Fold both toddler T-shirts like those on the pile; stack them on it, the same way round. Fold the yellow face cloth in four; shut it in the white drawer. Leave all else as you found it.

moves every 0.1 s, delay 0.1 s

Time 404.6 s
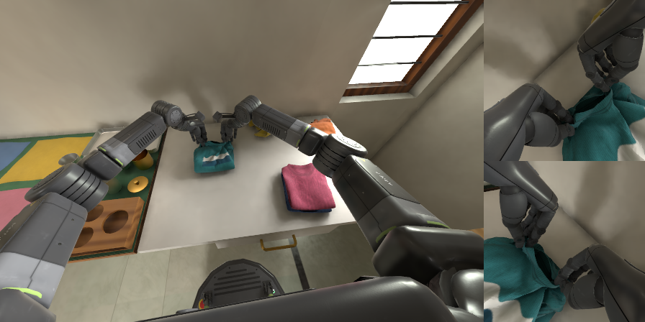C550 R482625383487598483453509588000t515553618i523554625m505558626r488550621l473552609e560578319 L456625381517598488479491403000t516459625i522446627m502451626r487453622l472451609e407579294 E492548

R501503505 L500503504
R501503506 L500504505
R502503506 L500504505
R501503505 L500502504
R501502503 L500501503
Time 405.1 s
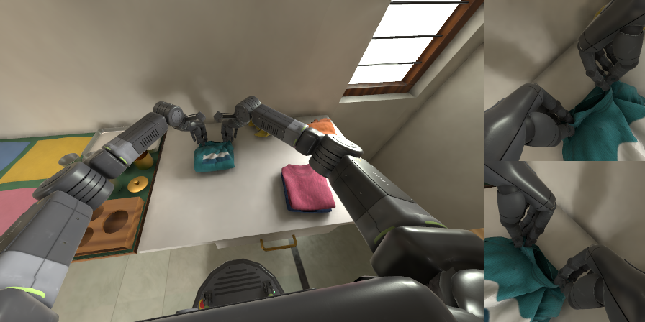C550 R482627386487598483453509588000t515553618i523554625m505558626r488550621l473552609e558578319 L456627384517598487479491403000t516459625i522446627m502451626r487453622l472451609e410579295 E492548

R500500501
hold
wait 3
Rm500485493 L500499499t505455474i497527487l500499500
Rt503511493i497488494m500492495r499506501l499505501 Lt503469484i498517492m503504495r500494501l499494501
Rt501488503i498503499m500504498r500514501l499514501 Lt500497496i499498498m501490499r499486501l498485501
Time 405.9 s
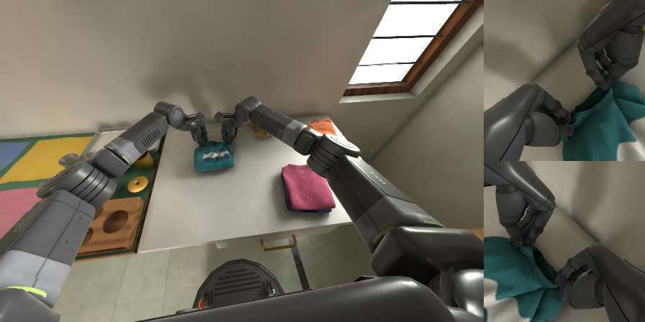C550 R482628387487598483453509588000t515553618i523554625m504558626r488550621l473552609e557578319 L456628385517598488479491403000t516459625i522446627m502451626r487453622l472451609e410579295 E492548

Rt501472506i499514501m500511499r500519501l500517500 Lt499516500i499486499m502481500r500479500l499478500
Rt501468507i499516501m500512499r501514500l500511499 Lt499519500i499484499m501482500l501486499
Rt502468505i498515500m500509500r500508499l501507499 Lt499521500i500484499m501486500r501489499l501493499
Rt500489501i499506500m500503500l500505500 Lt500509500i500494500m500495500l501496499
Rt500499500i499500500 Lt500501500i501500500
